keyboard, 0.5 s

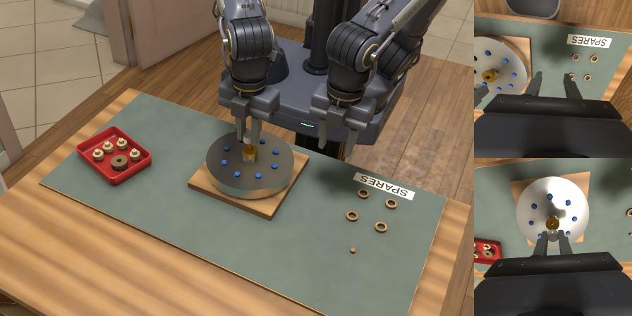R 18 692 797, 0 100 0, 87 0 -49, 21. L 191 686 759, -1 100 0, 88 0 -48, 44. Base. Camera 822, -1 69 73, 100 1 0

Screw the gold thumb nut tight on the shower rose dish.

R> d3 f21 w6 x21
